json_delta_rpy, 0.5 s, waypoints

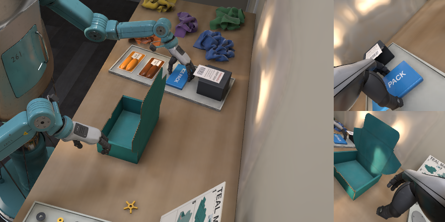R 472 -209 1005, -4 21 -98, 98 22 0, 59, tips 15 9 124, 21 84 126, 4 84 125. L 601 366 882, 0 -5 -100, -99 11 -1, 75, tips 15 -5 124, 21 -94 126, 4 -95 125. Base. Camera 838 -803 1883, -16 68 -72, 95 30 7

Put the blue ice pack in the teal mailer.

{"right": {"position": {"x": 0.1, "y": 0.1, "z": 0.0}, "thumb": {"thumb_x": 0.3, "thumb_y": -0.4, "thumb_z": 0.0}, "index": {"index_x": -0.1, "index_y": 0.1, "index_z": 0.0}, "middle": {"middle_x": 0.0, "middle_y": 0.2, "middle_z": 0.0}}, "left": {"position": {"x": -19.8, "y": 2.9, "z": 46.7}, "rotation": {"roll": 0.0, "pitch": 0.4, "yaw": 0.1}, "grip": 0.62, "thumb": {"thumb_x": 1.0, "thumb_y": -19.4, "thumb_z": -1.1}, "index": {"index_x": -0.7, "index_y": 12.5, "index_z": 0.7}, "middle": {"middle_x": 0.1, "middle_y": 9.4, "middle_z": -0.2}}}
